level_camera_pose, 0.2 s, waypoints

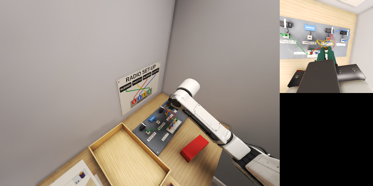R 201 479 475, -7 91 41, 45 -34 83, 12. Base. Head -45 38. Camera 654, 0 61 79, 100 0 0
R550620369493591541545466583012 B500500500 E500500

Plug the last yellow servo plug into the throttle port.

R541626365474588539562485577000 E501500
